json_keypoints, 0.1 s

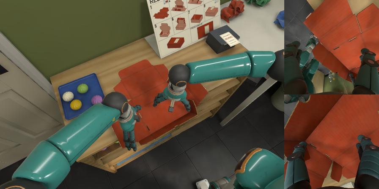R 477 64 843, 0 0 -100, 57 82 1, 126, tips 0 -75 145, 12 74 146, -12 74 146. L 435 247 866, -5 -17 -98, 86 -51 4, 126, tips 0 85 139, 12 -84 141, -12 -85 141. Base. Camera 217 269 1531, 46 -13 -88, -36 -93 -5
{"right": {"points": [476.1, 63.7, 963.1, 435.1, 4.1, 842.7, 518.2, 124.3, 843.5], "thumb": [0.0, -75.0, 145.3], "index": [11.5, 74.0, 146.3], "middle": [-11.5, 74.2, 146.4]}, "left": {"points": [440.7, 267.1, 984.2, 497.6, 209.9, 869.2, 372.1, 284.4, 862.8], "thumb": [0.0, 84.9, 139.5], "index": [11.5, -84.4, 140.7], "middle": [-11.5, -84.6, 140.6]}, "base": [0.0, 0.0, 0.000]}

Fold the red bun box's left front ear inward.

{"right": {"points": [478.1, 61.5, 936.1, 437.6, 2.2, 815.3, 520.7, 122.3, 816.9], "thumb": [0.0, -74.4, 145.8], "index": [11.5, 74.3, 146.2], "middle": [-11.5, 74.1, 146.4]}, "left": {"points": [429.6, 263.9, 988.9, 490.6, 209.5, 874.6, 355.3, 264.3, 869.7], "thumb": [0.0, 74.9, 145.4], "index": [11.5, -77.4, 144.7], "middle": [-11.5, -77.6, 144.6]}}
